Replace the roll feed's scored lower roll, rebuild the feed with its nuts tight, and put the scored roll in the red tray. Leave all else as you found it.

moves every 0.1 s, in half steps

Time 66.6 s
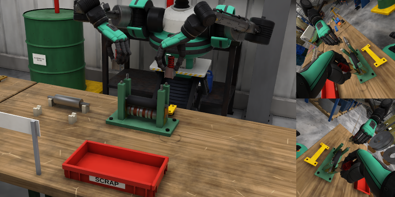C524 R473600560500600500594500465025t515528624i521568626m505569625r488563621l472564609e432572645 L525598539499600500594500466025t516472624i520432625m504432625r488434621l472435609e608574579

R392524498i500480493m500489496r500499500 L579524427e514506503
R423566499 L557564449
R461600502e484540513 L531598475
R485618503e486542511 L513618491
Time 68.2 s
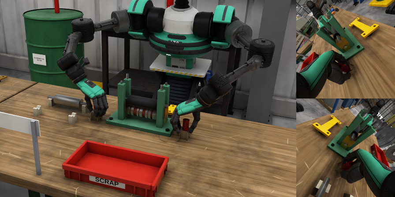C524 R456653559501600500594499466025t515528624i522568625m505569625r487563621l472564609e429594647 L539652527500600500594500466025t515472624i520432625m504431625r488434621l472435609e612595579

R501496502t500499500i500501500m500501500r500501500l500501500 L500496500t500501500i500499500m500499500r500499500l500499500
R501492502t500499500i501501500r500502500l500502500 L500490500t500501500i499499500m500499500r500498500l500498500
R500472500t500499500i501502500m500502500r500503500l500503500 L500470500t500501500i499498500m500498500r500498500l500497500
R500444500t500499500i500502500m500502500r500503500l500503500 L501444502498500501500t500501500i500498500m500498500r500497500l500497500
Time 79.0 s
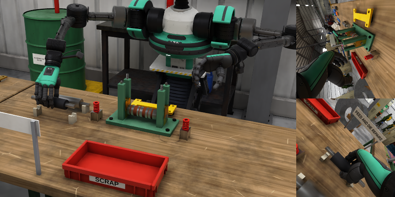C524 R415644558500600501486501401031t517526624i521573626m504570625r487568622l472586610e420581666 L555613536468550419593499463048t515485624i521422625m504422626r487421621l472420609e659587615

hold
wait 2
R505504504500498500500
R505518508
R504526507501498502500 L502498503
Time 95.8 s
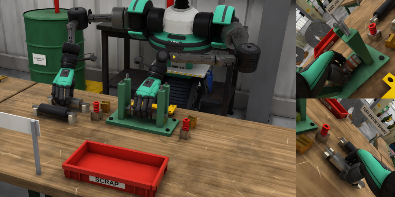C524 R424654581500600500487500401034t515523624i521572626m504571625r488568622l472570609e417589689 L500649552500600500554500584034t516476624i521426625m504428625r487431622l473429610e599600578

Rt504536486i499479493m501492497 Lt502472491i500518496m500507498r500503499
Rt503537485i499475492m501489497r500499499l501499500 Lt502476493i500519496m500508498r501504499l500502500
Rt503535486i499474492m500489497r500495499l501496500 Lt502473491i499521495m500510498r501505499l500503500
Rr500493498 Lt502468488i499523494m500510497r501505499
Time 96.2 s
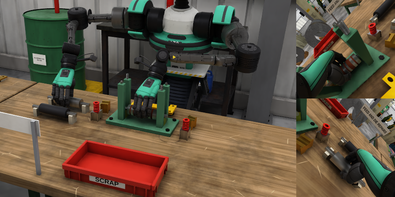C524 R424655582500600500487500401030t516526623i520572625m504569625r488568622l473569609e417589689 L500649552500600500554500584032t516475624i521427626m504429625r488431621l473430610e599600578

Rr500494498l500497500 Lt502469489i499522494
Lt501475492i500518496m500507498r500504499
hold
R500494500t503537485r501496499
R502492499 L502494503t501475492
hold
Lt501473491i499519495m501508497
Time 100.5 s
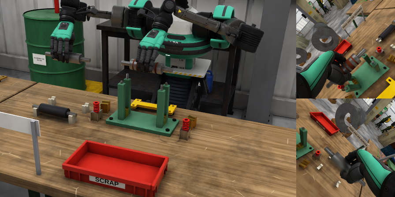C524 R428606579500600500487500401030t515526624i522573626m504570625r488568622l472586610e417580686 L504602550500600500554500584032t516475624i521427626m505429625r488431622l473413609e598580576

R598480468500500500500e505482452 L600480464e582506509
R605486463e507484445 L608486461500500500500e588510515
R604490466e510484439 L608490464e588506522
R600488467e514482436 L603488464
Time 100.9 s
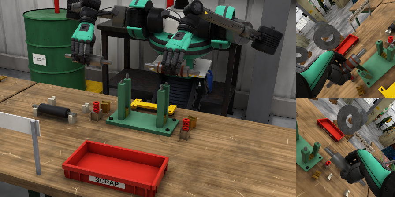C524 R450605571500600501487500401030t515526624i522573626m504570625r488568622l472586610e418576674 L527601541500600500554500584032t516475624i521427626m505429625r488431622l473413609e616582580

R601490468e519482433 L603488467
R601492468e524482430 L604490466
R601488465e530480428 L607488462
R600488467e536480427 L605494463
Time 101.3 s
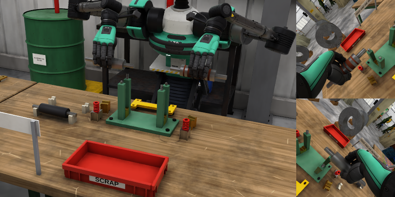C524 R471605563500600501487500401030t515526624i522573626m504570625r488568622l472586610e424573659 L549601533500600500554500584032t516475624i521427626m505429625r488431622l473413609e632584587

R601490468499500498500e542478428 L598512468
R598490468e548482431 L589532471
R598490468e554482429 L574558478
R595494470e557482433 L558574484
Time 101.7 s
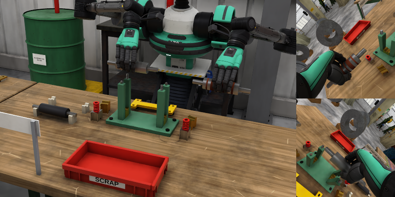C524 R493606556500600501487501401030t515526624i522573626m504570625r488568622l472586610e434569644 L567612526500600500554500584032t516475624i521427626m505429625r488431622l473413609e644587596

R574508478 L549588487
R546522487 L545586488
R519530497 L538586492
R503532505 L528586496e514508517
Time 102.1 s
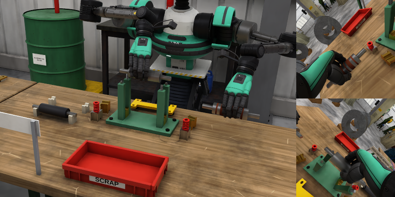C524 R502613552500600500487501401030t515526624i522573626m504570625r488568622l472586610e441570636 L576634523500600501554499584032t516475624i521427626m505429625r488431622l473413609e649591602

R498516508 L516572502e507506510
L505550504e503506505
L499522506
hold
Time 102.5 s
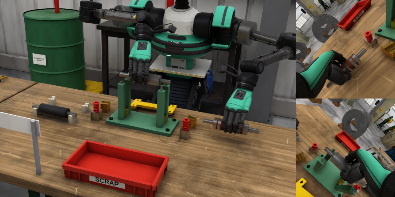C524 R501616552500600500487500401030t515526624i522573626m504570625r488568622l472586610e440571636 L577646522500600500554499584032t516475624i521427626m505429625r488431622l473413609e650593603

L500484504
hold
hold
R500490504
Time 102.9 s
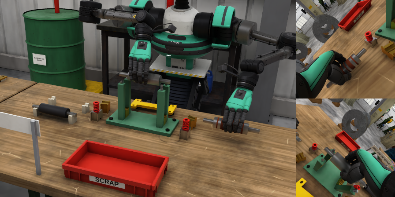C524 R501615552500600500487500401030t515526624i522573626m504570625r488568622l472586610e440571636 L578645523500600500554500584032t516475624i521427626m505429625r488431622l473413609e650593603

hold
hold
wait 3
R500488507 L499488506
R499490510
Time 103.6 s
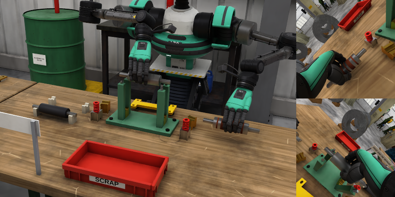C524 R501616552500600500487500401030t515526624i522573626m504570625r488568622l472586610e440571636 L577645523500600500554500584032t516475624i521427626m505429625r488431622l473413609e650593603

L500488507
R501488509
hold
hold
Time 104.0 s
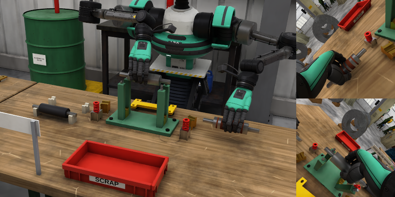C524 R501616553500600500487500401030t515526624i522573626m504570625r488568622l472586610e440571636 L577645523500600500554500584032t516475624i521427626m505429625r488431622l473413609e650593603

R499514506500502500500 L499502503
R497542507499504498500 L499518503
R497564507 L499528503
R497570507499502498500e496530498 L499526503
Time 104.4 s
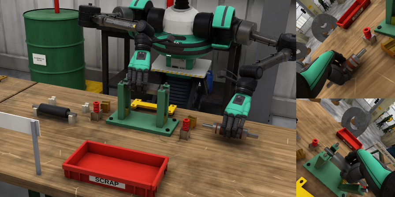C524 R501627553501600500485500401030t515526624i522573626m504570625r488568622l472586610e439576636 L577651522500600500554499584032t516474624i521427626m505429625r488431622l473413609e650594603

R500574507e500532496 L500522504
R502574506e501534494 L502516506
R502564506e501530497 L500504504
R499554506e502524496
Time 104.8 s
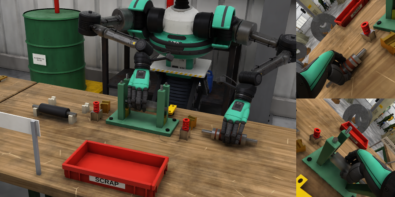C524 R501644554502600500485501401030t515526624i522573626m504570625r488568622l472586610e439583635 L577656522500600500554500584032t516474624i521427626m505429625r488431622l473413609e649595603

R500536504e504516495
R502524506e504512495
R500502504e502504499
R499494506
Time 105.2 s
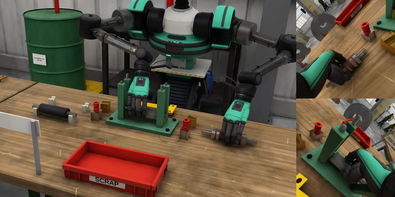C524 R501650554502600500485500401030t515526624i522573626m504570625r488568622l472586610e439586634 L577656522501600500554500584032t516474624i521427626m505429625r488431622l473413609e649596603

hold
L499488506
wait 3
R500498504t501519494i500491498m500494498r500497499 L500496504t500483495i500510498m500505498r500503499
R500496504t499500500i500499500m500499500r500499500 L500494504t499500500i500501500m500501500r500501500
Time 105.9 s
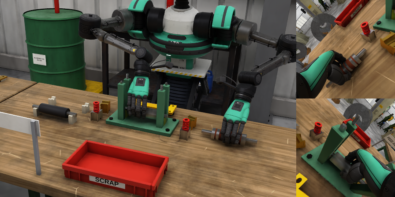C524 R501650554502600500485500401030t515526624i522573626m504570625r488568622l472586610e439587634 L577656523500600500554500584032t516475624i521427626m505429625r488431622l473413609e649595603

R500494504t500499500i500501500m500501500r500501500l500501500 L500492504t500501500i500499500m500499500r500499500l500499500
R499490503t500498500i500501500m500501500r500501500 L501488502t500501500i500498500m500498500r500498500l500498500
R500470504t500499500i500501500m500502500r500502500l501500500 L501464502t500500499i500498500m500498500r500497500l500497500
R500444504t500499500i500502500m500502500r500503500l500502500e496472505 L500440504500502500500t500500499i500498500m500497500r500497500l500497500
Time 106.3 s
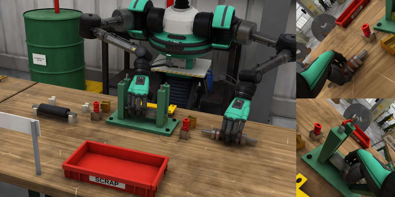C524 R501648554502600500485500401038t515522624i522577626m504574626r488571622l472587610e439586635 L577653523500600500554500584038t516479624i521424626m505427625r488429622l472411609e650595603

R502426503t500491500i500506499m500507499r500509499l500507498e498462504 L499426506492512498500t500508500i500493500m500492500r500490500l500494498
R499418503t500490500i499507499m500508499r500510499l500508497e497460507 L497422507481526496500t499509501i500495500m500494500
R500414500t500492500i499503499m500505499 L495438510471540495500i500498500l500498499
R500410500i499499500m500501500r500503500l500501499 L495456510462548493500l500501501
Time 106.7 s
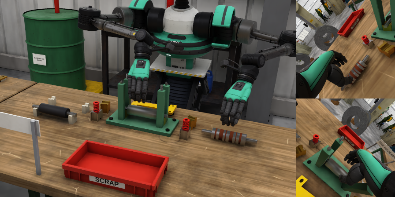C524 R501631554502600500485500401053t515514624i521583625m504581625r488580621l473593608e439577636 L576637524501599486568509573051t515486624i521419626m505420625r488420622l472406607e653591606

R501412502i500498500l499501500 L493472514462550493500l500503501
R500412500l499500500 L490476518462550493500l500504501
R500412500l499500500e506458506 L478484529461550494500l500503501
R498416504498498501500l500497501 L466492539461552494500
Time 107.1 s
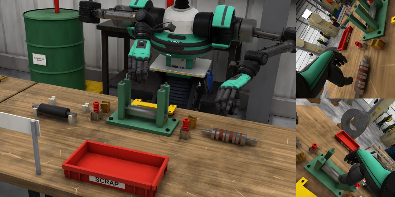C524 R501612554502600500485500401052t515513624i521581625m504580625r488581621l472592608e440570637 L573632527497591458590521538052t515487624i521420626m505420625r488419622l473413610e657589613

R482440516490482511500l500497501 L457498547461552494500l500502500
R465468530482466524500l500497501 L453500549461552494500l500505500
R453488542478456529500l500496500 L453502552460550493500l499503500
R451498546477450531500l500498500 L452502550460550493500l499499498
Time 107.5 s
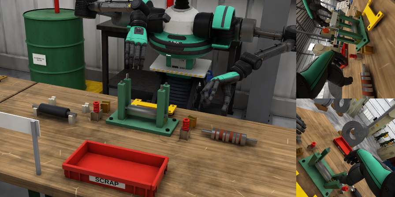C524 R494604559489599488507488401052t515513624i521581625m504580625r488581621l472588609e432568646 L563632536481576437598521495052t515487625i521420626m505420625r488419622l474420611e659588616

R448504545476450532500l500496500 L453502549461552492500l499496498
R448504545476450532500l500497500e448522596 L454502546462552493500e499504498
R448504545476450532500l500497500e455524603 L455504545461552494500l500499499e495506492
R447502546476450532500 L458508542463548495500e493508485
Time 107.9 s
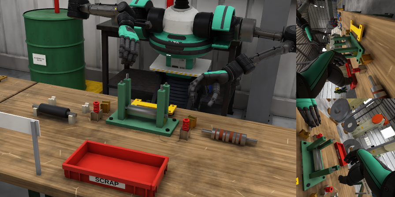C524 R483604568476590463547477415052t515513624i521581625m504580625r488581621l472583609e421573666 L552632546459558429589508455052t515487625i521420626m505420625r488419622l473417610e659589616

R445504547476450532500 L471528528473532496500
R446506545476450532500 L487542513487516499500
R449516542477452531500 L496532505
R451528539477452531500 L500510500
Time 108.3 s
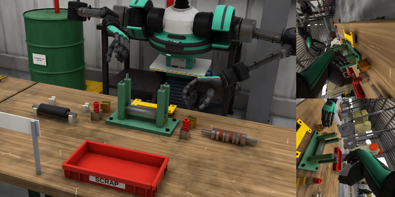C524 R471605576475574438579479443052t515513624i521581625m504580625r488581621l472583609e417581689 L548638550449550430581501442052t515487625i521420626m505420625r488419622l473417609e657591614

R462556529479456530500 L502500499499500498500
R473584520481462526500
R480596513484466522500
R482592509487472520500
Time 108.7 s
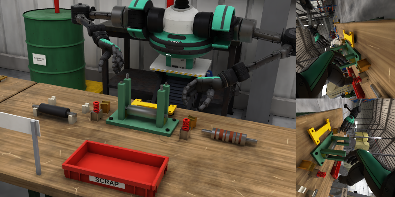C524 R465620581484560422595488471052t515513624i521581625m504580625r488581621l472583609e418586702 L548638550450550430581500442052t515487625i521420626m505420625r488419622l473417609e657591613

R485586507489474519500
R488578508489476516500
R490570507490480514500
R493548504493486512500
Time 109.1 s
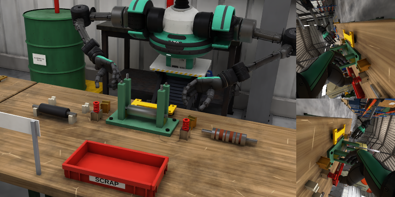C524 R463637582491551415599498488052t515513624i521581625m504580625r488581621l472583609e418589702 L548638550450550430581500442052t515487625i521420626m505420625r488419622l473417609e657591613

R497522502497492507500
R501504502
hold
hold
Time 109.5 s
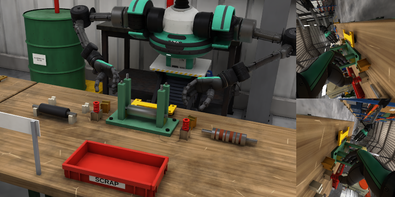C524 R463640582493550414600500492052t515513624i521581625m504580625r488581621l472583609e418589701 L548638550450550430581500442052t515487625i521420626m505420625r488419622l473417609e657591613

hold
hold
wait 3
R500500496 L499502498
R500502496 L500502496
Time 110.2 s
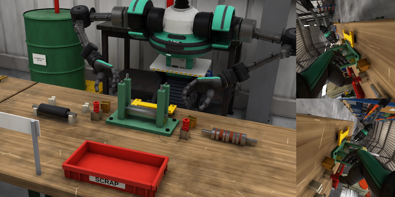C524 R463640582493550414600500492052t515513624i521581625m504580625r488581621l472583609e418589701 L548639550450550430581500442052t515487625i521420626m505420625r488419622l473417609e657592613

hold
R500500500
hold
hold
R500520500t500505500i500495500m500496500r500495500l500495500 L501520502t500495500i500505500m499504500r500504500l500504500
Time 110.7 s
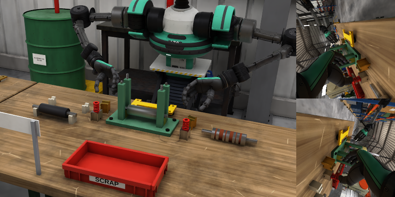C524 R463640582493550414600500492052t515513624i521580625m504580625r488581621l472583609e418590700 L548639549450550430581500442052t515487625i521420626m505420625r488419622l473417609e657592613

R503540501t500510500m501498500 L501542502t501490499i500506499m499503499
R503554501t500502500i500498500r500498500l500499500 L501554502t500498500i500502500m500502500r500502500l500501500
R500556500t500504500i500497500m500498500r500499500l500499500 L501554502t500494499i500504499m500502500r500502500l500501500
R498546501t501516497i500490499m500494499r500499500 L500544500t499502500i500499500r500501500
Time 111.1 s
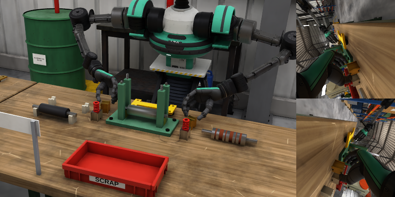C524 R463652582493550414600500492042t515519624i521575625m504577625r488577621l472579609e417592698 L548650549450550430581500442040t515480624i521425625m504424625r488423622l473421609e656595612

R500530500t500502500i500498500m500499500 L499530503i501500500m500501500
R501514502t500495500i500502500m500500501 L501516502i500499500
Rt500490501i500505500
hold
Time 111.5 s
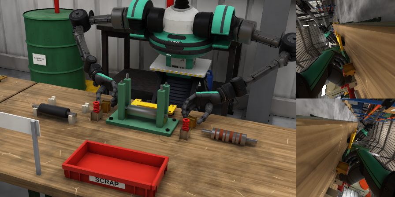C524 R463655582493550414600500492042t515518624i521575625m504576626r488576621l472578609e417594697 L548653549450550430581500442042t515482624i521425625m504424625r488424622l473421609e655597611

Rt500498500i500501500 L500498500
Rt500503500i500498500m500496499r500497500l500497500 Lt500498500i500502500m500502500r500503500l500502500
Rt500509500i500492500m500491499r500492500l500492500 Lt500492500i500508500m500508500r500509500l500508500
Rt500512500i500489500m500487499r500488500l500488500 Lt500489500i500511500m500512500r500512500l500512500
Rt500511500i500489500m500489500r500488500l501488500 Lt500489500i500511500m500512500r500512500l500511500
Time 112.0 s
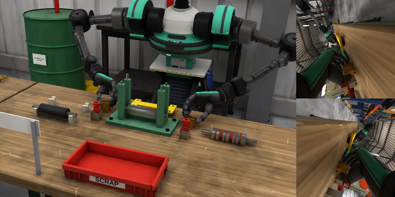C524 R463655582493550414600500492029t515525624i521569625m504568625r488569622l472571609e417594697 L548653549450550430581500442030t515476624i521431625m504431625r488431622l473429609e655597611

Rt500501500i499500500m500501500r500496500l501496500 Lt500494500i500501500m500501500r500505500l500505500
Rt501516495i499495498m500499498 Lt502487496i500505498m500501498l500502500
Rt503530488i499488495m500495496 Lt503472490i499512496m500505497
Rt504536485i500482494m500490496 Lt504464484i499520493m501511496
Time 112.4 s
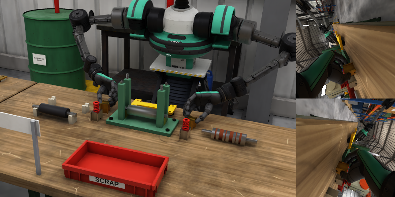C524 R463655582493550414600500492026t515528624i520569625m504569625r488565622l473566609e417594697 L548653549450550430581500442026t515473624i521432625m504432625r488437622l473434609e655597611

Rt503532487i500480494m501488496 Lm501511496
Rt503532486i500477492m501485495r500498500l500498500 Lt504466485i499524492m501514495r500502500l500503500
hold
Ri499478493
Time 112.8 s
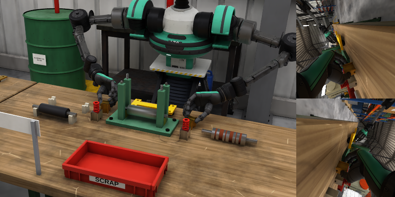C524 R463654582493550414600500492025t515529624i522568625m504568625r488563622l473565609e417594697 L548653549450550430581500442025t515471624i520431625m504431625r488438622l472437609e655597611

Rm500487495
R500496500 L500494500
R502472499 L500472500
R502440499 L500440500
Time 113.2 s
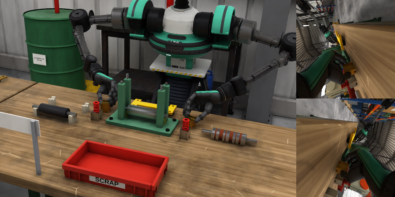C524 R463653581493550414600500492025t516529624i522569625m504568625r488563622l473565609e417593697 L548651549450551430581500442025t517471624i520431625m504432626r488439622l472437609e656596611

R503404501500502500500 L500406500
R503380501499502498500 L498382501501500502500
R504368500 L497370499t501466485
R503370498 L497372499
